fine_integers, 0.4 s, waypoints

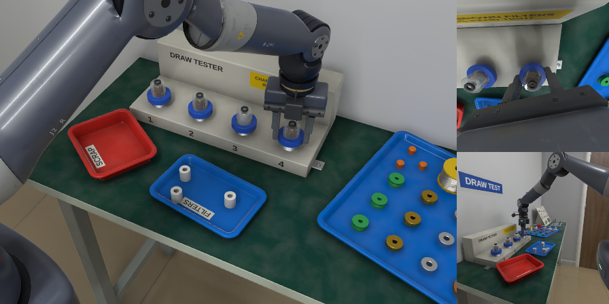R 640 -194 63, 1 0 -100, 36 -93 0, 49. Base. Camera -19 -460 722, 60 37 -71, 53 -85 0
63996,-19382,6302,-30875,-5782,-124,4926,0,0,0

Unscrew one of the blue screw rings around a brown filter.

64083,-19313,6314,-24697,-19534,-51,4437,10,-5,0
